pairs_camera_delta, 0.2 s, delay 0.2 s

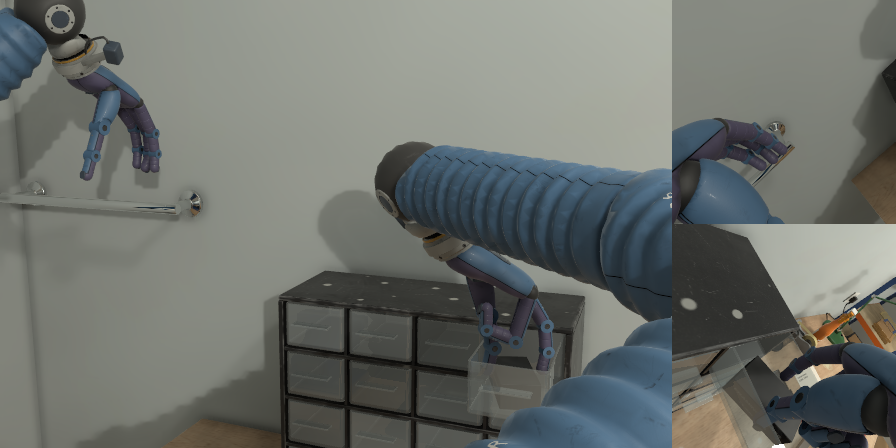R 176 163 851, -4 98 18, 100 3 3, 11, tips 24 43 144, 23 107 142, 6 31 67, -9 29 62. L -313 -81 1067, 0 98 17, -40 16 -90, 116, tips 15 27 139, 23 -111 142, 6 -111 142, -11 -111 137. Camera 582, -1 -98 -18

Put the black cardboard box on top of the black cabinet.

R: position x=+0 y=+8 z=+2 grip=+1 thumb thumb_x=-1 thumb_y=+0 thumb_z=+0 index index_x=+0 index_y=+0 index_z=+0 middle middle_x=+0 middle_y=+0 middle_z=+0 ring ring_x=+0 ring_y=+0 ring_z=+1 | L: position x=+0 y=+0 z=+0
